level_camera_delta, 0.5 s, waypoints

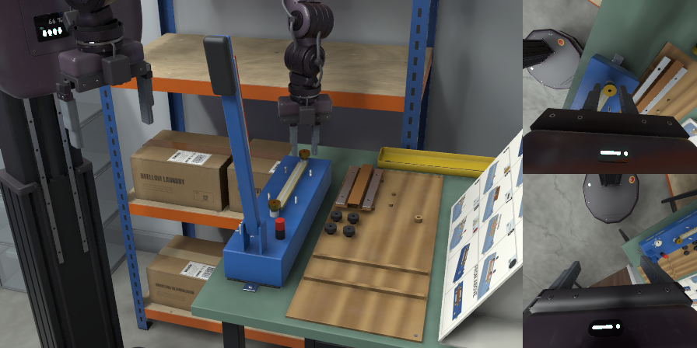R -232 352 843, 0 100 0, 72 0 69, 110. L 77 582 1232, 0 100 0, 100 0 9, 33. Base. Camera 676, -1 46 89, 100 3 0

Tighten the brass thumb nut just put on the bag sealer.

R500500500 L500500500500365500500
